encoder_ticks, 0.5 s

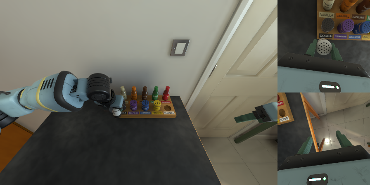R joints 104 97 -68 133 89 -82 36, 376 -427 1040, 34 1 -94, 0 -100 -1, 79. L joints 106 37 -83 118 67 -89 70, 486 119 967, 33 -5 -94, -17 -98 -1, 43. Torso joints 435. Base. Head 0 42. Camera 182 0 1353, 74 0 -67, 0 -100 0
3235,3151,1276,3556,3055,1110,2461,79,3258,2467,1102,3390,2816,1039,2845,43,435,0,0,2048,2050,2526

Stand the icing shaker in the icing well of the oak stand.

3233,3151,1274,3556,3054,1113,2460,79,3266,2334,1088,3323,2817,1053,2813,39,436,0,0,2048,2050,2526
